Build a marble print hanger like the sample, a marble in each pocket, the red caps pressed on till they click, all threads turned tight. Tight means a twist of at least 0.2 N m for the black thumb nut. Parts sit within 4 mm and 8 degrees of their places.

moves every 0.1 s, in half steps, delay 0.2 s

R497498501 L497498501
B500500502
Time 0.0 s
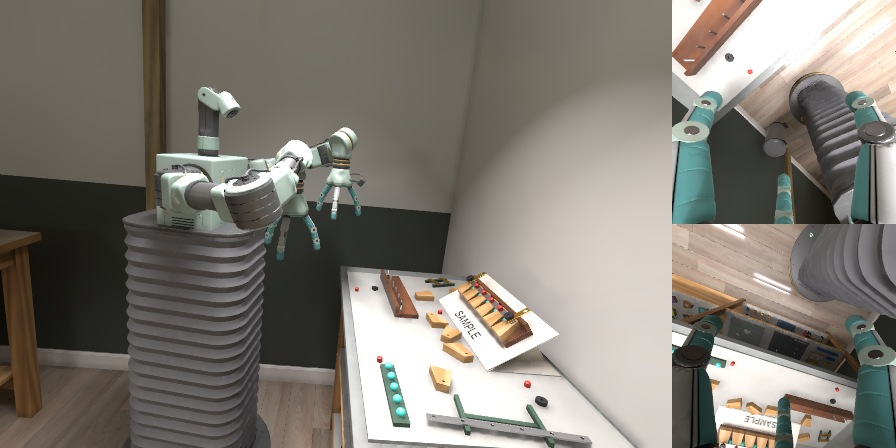C512 R476576491500600500513500599142t500418647i571541647m429541647e464536425 L508562563500600500487500401142t500582647i571459647m429459647e494516631

B502499508
B504498516
B506497524
B507496531
B509495539
B511494546
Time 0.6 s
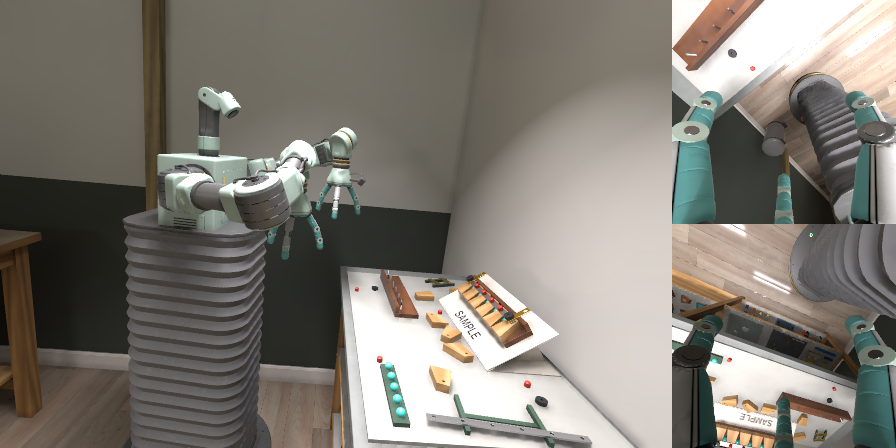C512 R479576493500600500509500600142t500418647i571541647m429541647e470536427 L508562566500600500491500400142t500582647i571459647m429459647e492516633

B512493553
B514493559
B515493565
B517492569
B518491574
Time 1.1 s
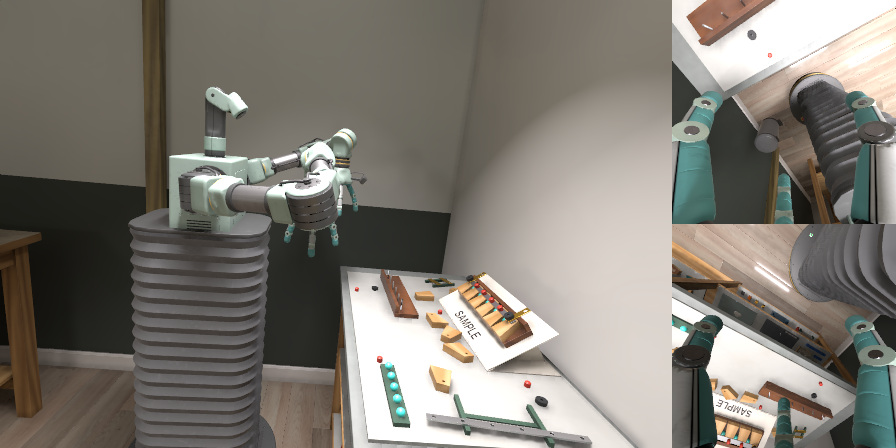C512 R493576505500600500492500600142t500418647i571541647m429541647e495536438 L509562582500600500508500400142t500582647i571459647m429459647e480516645

B519491578
B519491582
B520490584
B520490586
B521490586
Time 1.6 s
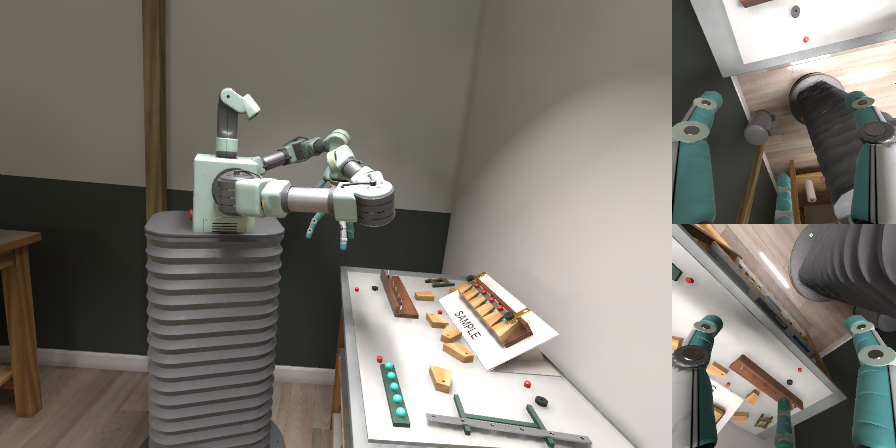C512 R509576527500600500465500594142t500418647i571541647m429541647e529536463 L504562606500600500535500406142t500582647i571459647m429459647e459516659

B521490587
B521490586
B520490585
B519490583
B519491581
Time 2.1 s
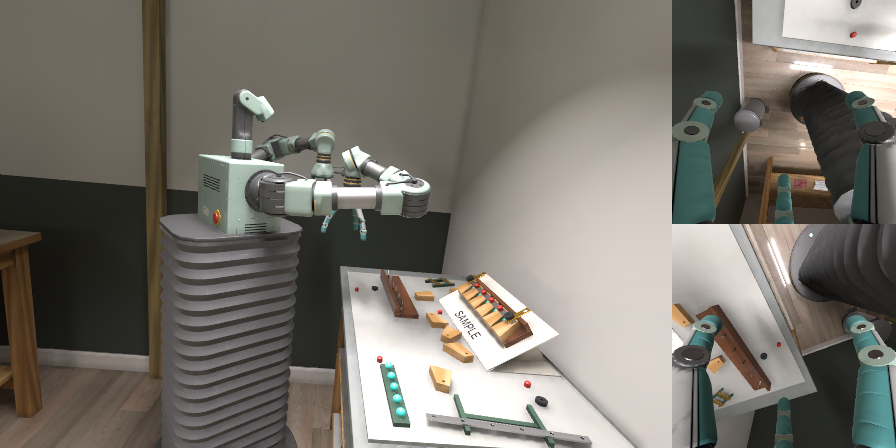C512 R519576557500600500438500578142t500418647i571541647m429541647e559536503 L490562630500600500562500422142t500582647i571459647m429459647e431516667

B518491577
B517492572
B516492568
B515493562
B513493556
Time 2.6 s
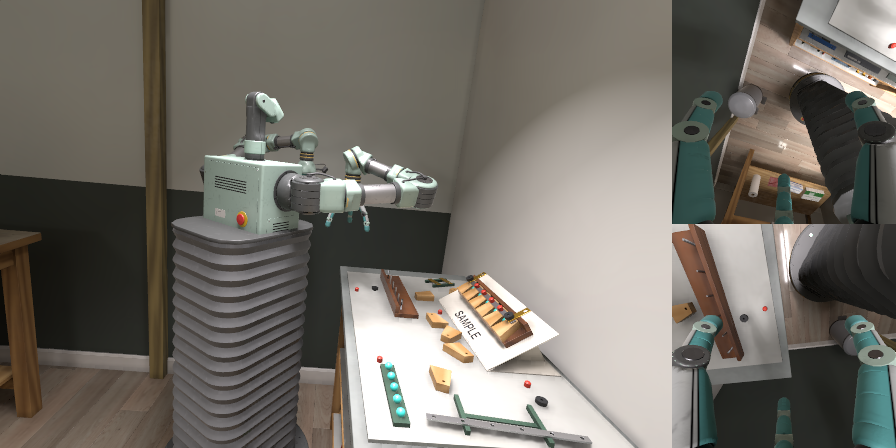C512 R520576589500600500417500555142t500418647i571541647m429541647e574536553 L469562649500600500584500445142t500582647i571459647m429459647e400516665

B512494550
B510494544
B509495536
B507496528
B505498520
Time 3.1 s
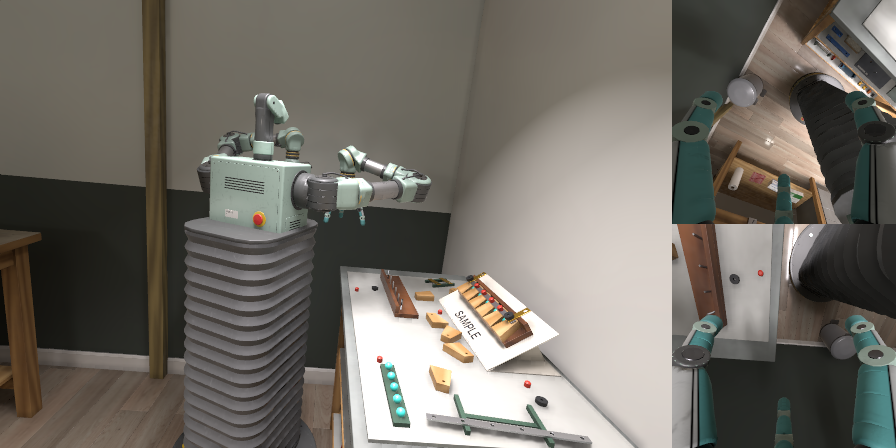C512 R516576606500600500408500540142t500418647i571541647m429541647e576536576 L455562656500600500592500460142t500582647i571459647m429459647e386516661

B502499513
hold
hold
hold
hold
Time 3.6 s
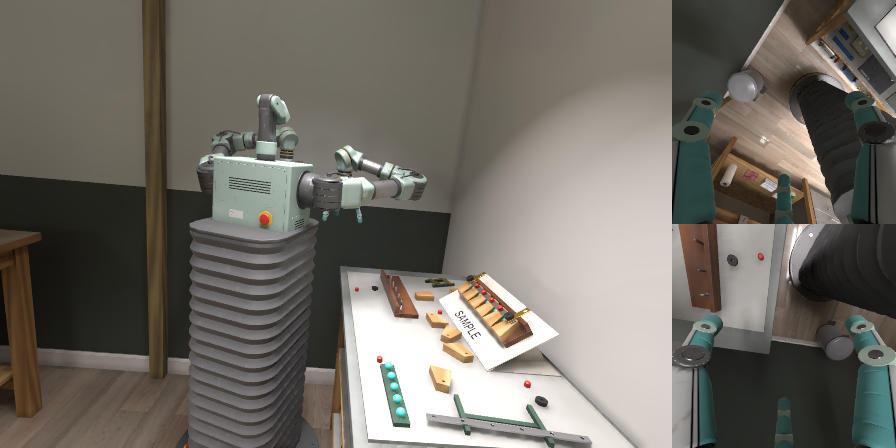C512 R513576612500600500406500533142t500418647i571541647m429541647e575536587 L449562658500600500594500467142t500582647i571459647m429459647e380516659

hold
hold
hold
hold
R503498495500498500500t500501500i499500500m501500500 L492498497t500499500i499501500m501501500
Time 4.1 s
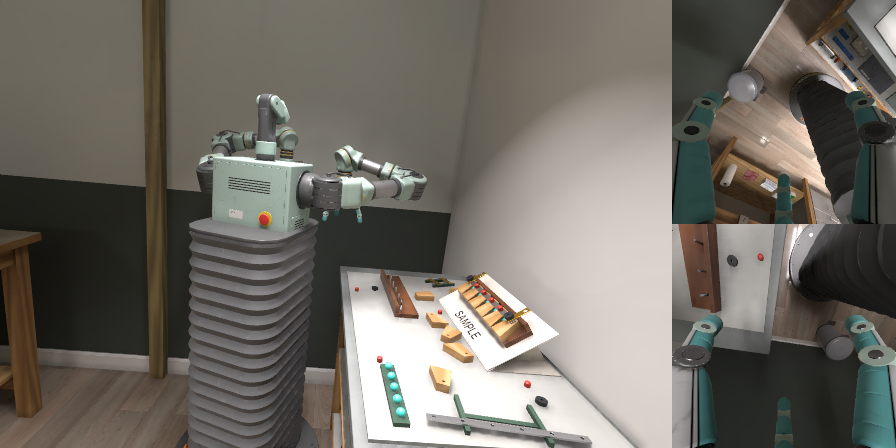C512 R513576612500600500406500534142t500418647i571541647m429541647e575536587 L450562658500600500594500467142t500582647i571459647m429459647e380516659

R534506491500486500500t500509500i492496500m508496500 L467506500t500491500i492505500m508505500
R573514483500472500500t500512500i490494500m510494500 L433518500t500488500i490506500m510506500
R612528475500456500500t500511500i491494500m509494500 L399534501t500489500i490506500m510505500
R635538468500444500500t500508499i491495499m509495499 L376546501t500492500i491505500m509505500
R648548467501436498500t500506500i491495500m509495500 L363556502t500494500i490505500m510505500
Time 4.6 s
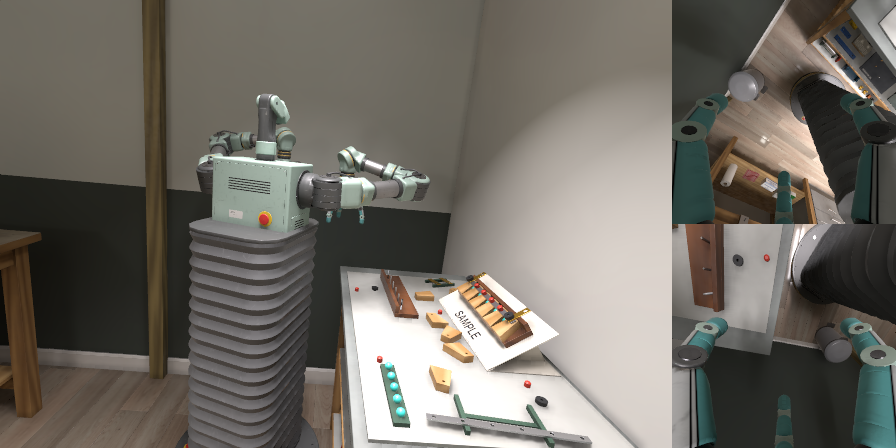C512 R520578611500600499403500524128t500428647i562536647m438536647e581536576 L443564659500600500594500467129t500572647i563464647m437464647e372518657

R653550466501434498500t500505500i491495500m509495500 L357560503t500495500i490505500m510506500
R655552467501432498500t500506500i490494500m510494500 L356562505t500495500i490505500m509506500
R655552467501432498500t500507500i490494500m510494500 L358562506t500493500i490506500m510506500
R655552467501432498500t500508500i490494500m510494500 L361562505t500492500i490506500m510506500
R655552467501432498500t500508500i490494500m510494500 L365560503t500492500i490506500m510506500
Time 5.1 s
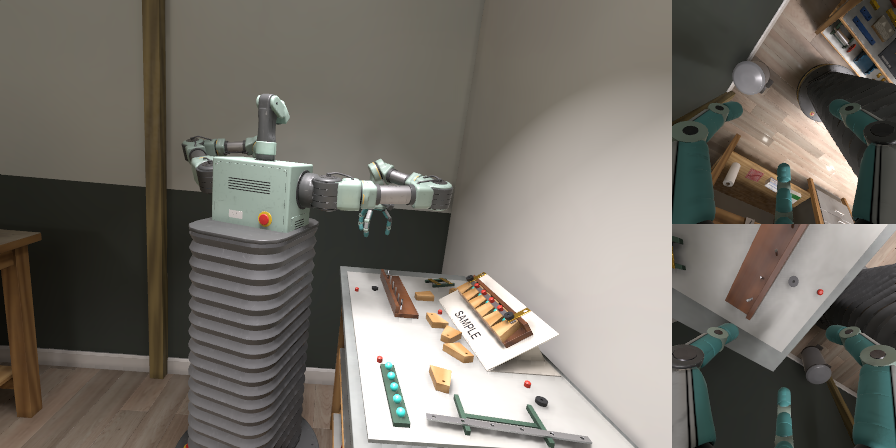C512 R548587605499600500401499484104t500437647i551529647m449529647e589539549 L418575659500600500594500467104t500564647i550471647m450471647e349526649

R655552467501432498500t500508500i490494500m510494500 L379556503t500492500i490506500m510506500
R655554467499432497500t500508500i491495500m509494500 L396552502t500492500i490506500m510506500
R655554467499432497500t500508500i495497500m504497500 L421548501t500491500i490506500m511506500
R655554467501432498500t500511500i496498500m504498500 L442542501t500489500i490506500m510506500
R655552467501432498500t500508500i499499500m501500500 L467526500t500488500i495503500m505503500
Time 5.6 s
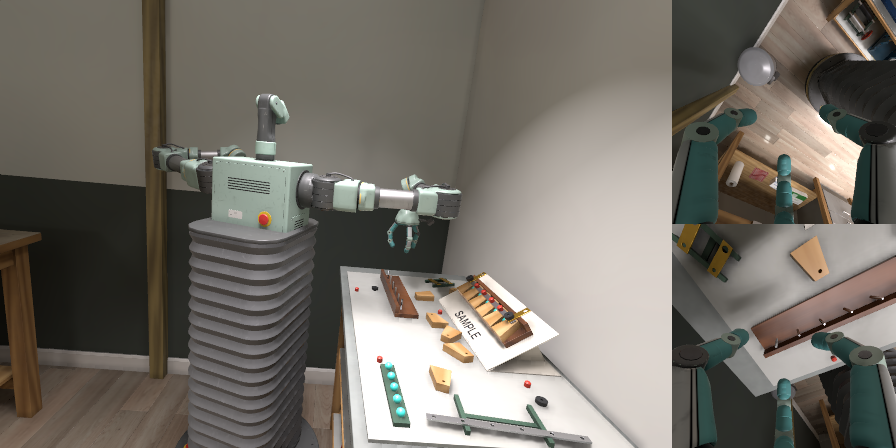C512 R581599599499600500420499440074t500449647i536521647m464521647e590542529 L391588661500600500594500467074t500552647i536479647m464479647e327535632

R655552467501432498500t500507499i488493497m512493497 Lt500488500i496503500m504502500
R654552468501434498500t500503500i499499500m501499500 Lt500491500i499501500
R651552469501434498500t500506499i493496498m507496498 Lt500493498i489507496m512506496
R637550472501438498500t500502500i505503501m496503501 Lt500496500i499500500m501500500
R618548476501446498500e502514563 Lt500493498i493504497m507504497
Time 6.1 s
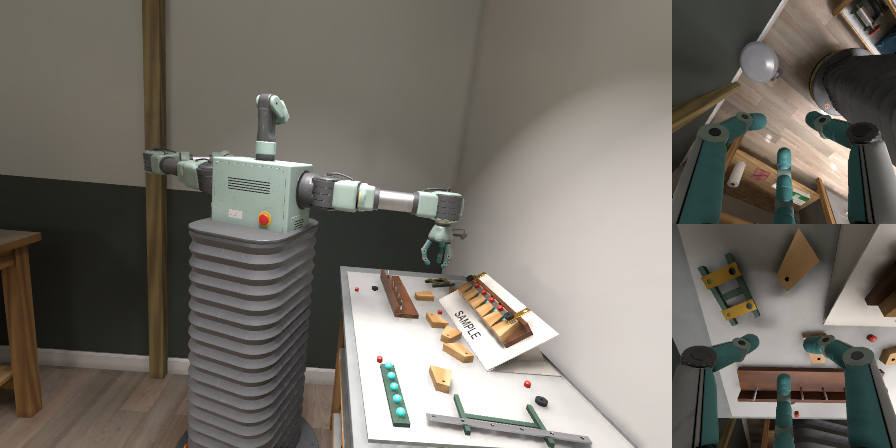C512 R614611592499600500457499410053t500460646i528516646m472516646e590545527 L384594661500600500594500466049t500535647i527485647m473485647e322538626

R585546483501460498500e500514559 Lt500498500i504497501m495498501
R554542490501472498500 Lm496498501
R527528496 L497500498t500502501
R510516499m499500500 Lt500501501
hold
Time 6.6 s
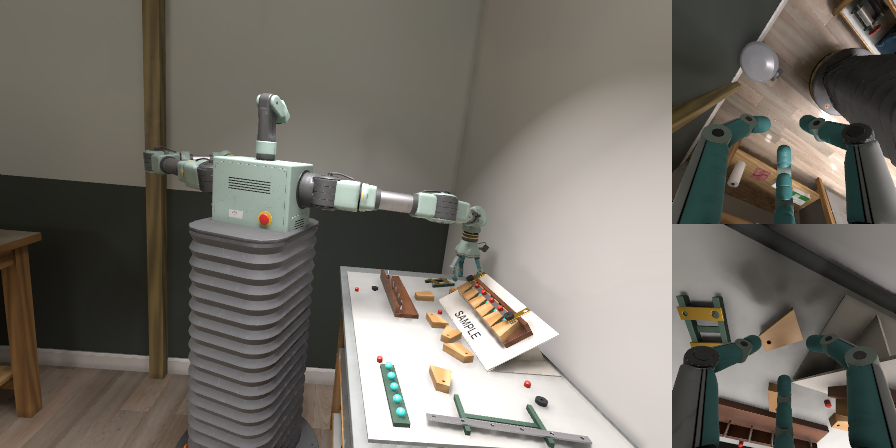C512 R638621588499600500491500400058t500463646i532519647m468519647e590548538 L384593661500600500594500467040t500529646i524486646m476487646e322538626

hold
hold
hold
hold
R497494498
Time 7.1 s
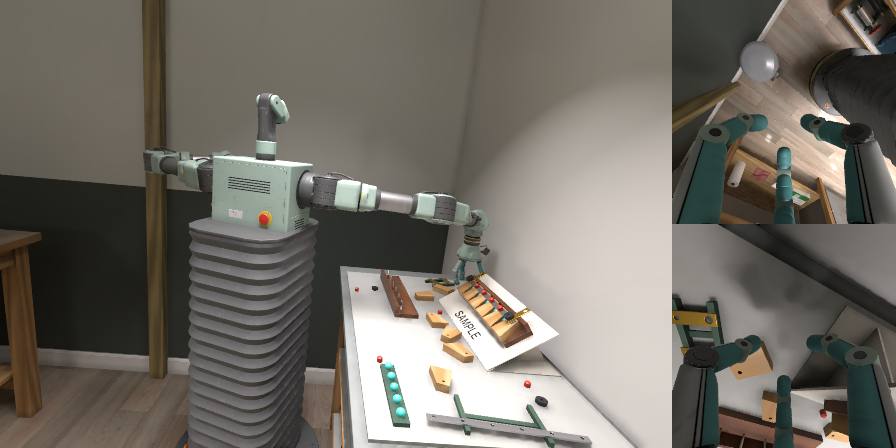C512 R639624588500600500494500400059t500462646i533519647m468519647e590549539 L384594661500600500594500467044t500530647i525485646m474485647e322538626

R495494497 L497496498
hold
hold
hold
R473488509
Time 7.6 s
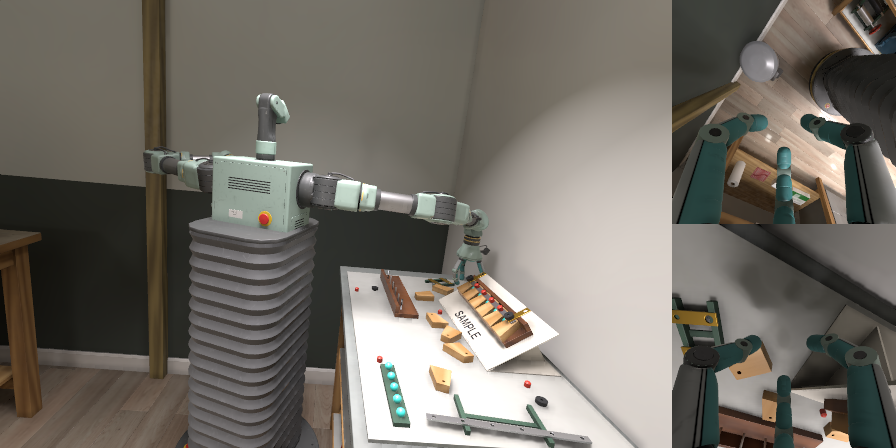C512 R639624587500600500494500400059t500462646i533519647m468519647e590549539 L383593661500600500594500467044t500530647i525485646m474485647e322538626

R448482519
R424482525501500498500
R419490526
R431500522
R450508515500500500500
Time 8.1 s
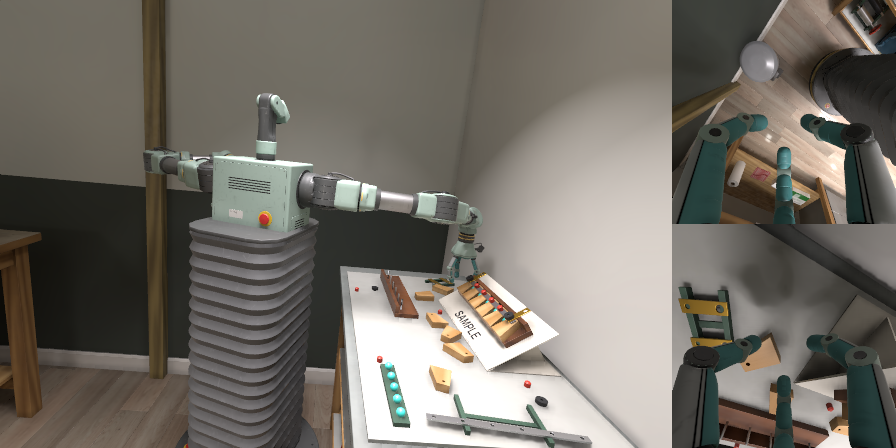C512 R633622590500600500494500400059t500462646i533519647m468519647e590547535 L384593661500600500594500467044t500530647i525485646m474485647e322538626

R473510509
R486508503
hold
hold
hold
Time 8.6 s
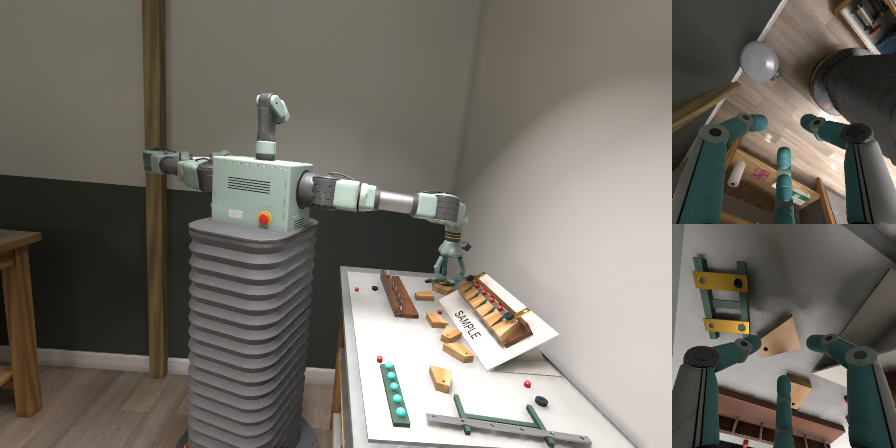C512 R623623593501600500494500400059t500462646i533519647m468519647e590547533 L383593661500600500594500467044t500530647i525485646m474485647e322538626

R500526500
R502556501
R502568501
R500558500t500503500i496498500m504498500
R498534499t500504500
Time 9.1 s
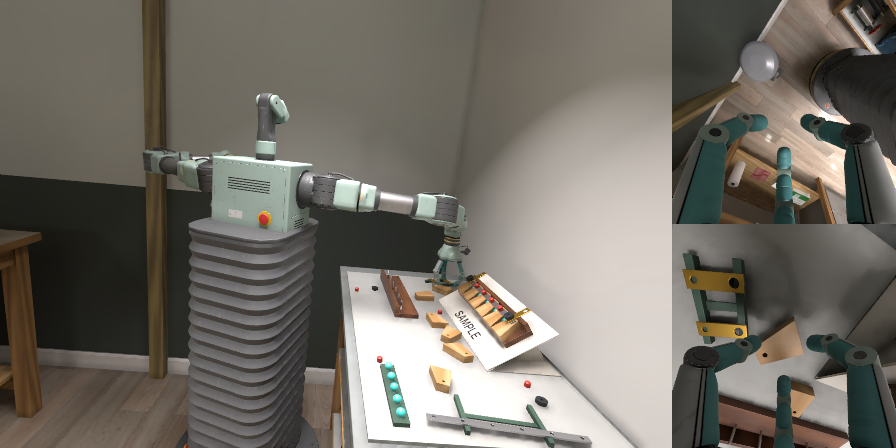C512 R623629594500600500494500400059t500462646i533519647m468519647e590549534 L383593661500600500594500467044t500530647i525485646m474485647e322538626

Ri496498500m504498500
Rt500504500i496498500m504498500
Rt500504500i496498500m504498500
Rt500504500i496498500m504498500
Rt500504500i496497500m504497500
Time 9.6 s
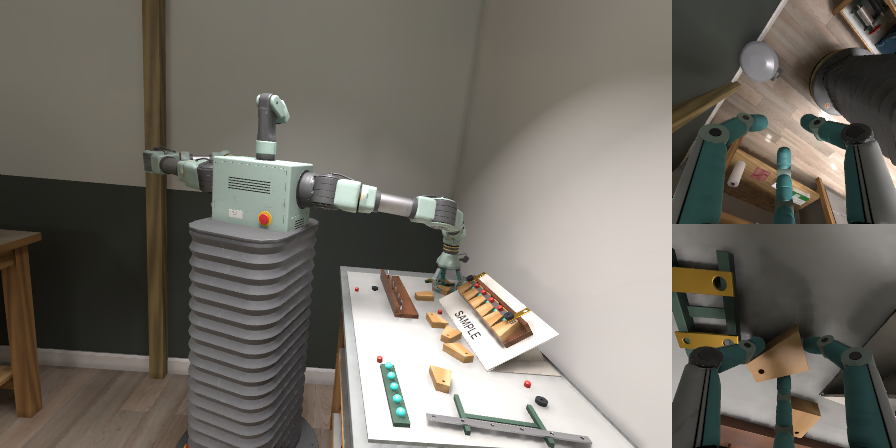C512 R623635594500600500494500400048t500467646i528516647m472516647e590552536 L383593661500600500594500467044t500530647i525485646m474485647e322538626

Rt500502500i496498499m504498499
Rt500508497i488493495m511493495
Rt500514494i481489491m519489491
Rt500516494i480488490m520488490
R498488499i481489491
R498476499
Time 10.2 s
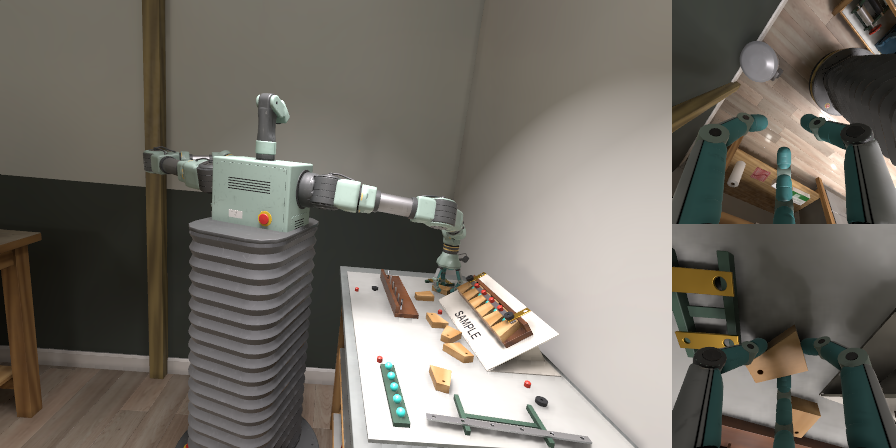C512 R623635594500600500494500400042t500470646i525514646m475515646e590552536 L383593661500600500594500467044t500530647i525485646m474485647e322538626

R498464499m519488491
R498460499i481490492
R498468499
hold
hold
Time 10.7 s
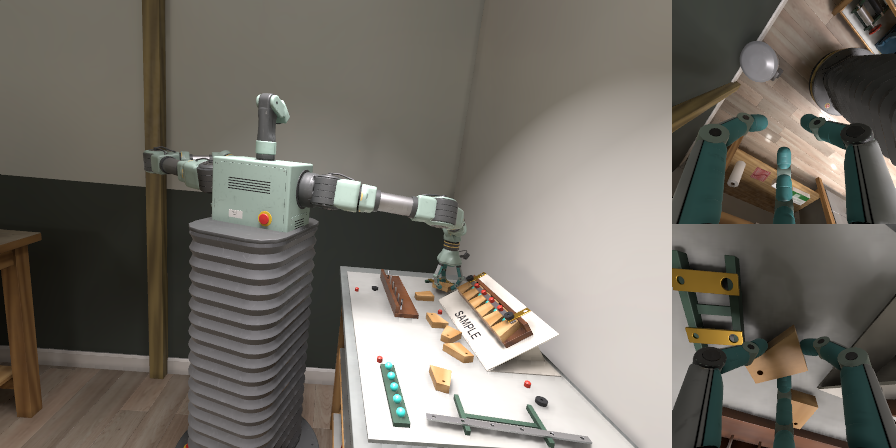C512 R623630594500600500494500400041t500470646i525514646m476515646e590550535 L383593661500600500594500467044t500530647i525485646m474485647e322538626

hold
hold
R468480508500484500500
R435466523500468500500
R397456538500446500500
R371458548499434502500
